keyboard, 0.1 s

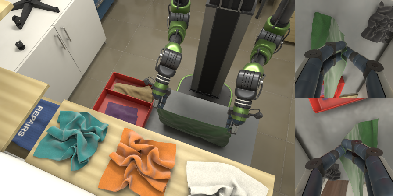R -16 915 458, -9 97 -22, 51 23 83, 0, tips 0 -4 146, 12 5 147, -12 5 147. L 284 915 334, -9 97 -22, -22 -23 -95, 0, tips 0 6 147, 12 -5 148, -12 -5 148. Base. Camera 1183, -7 88 48, 100 8 0

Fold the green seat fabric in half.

R> a3 f6 s5 L> a2 f6 s5
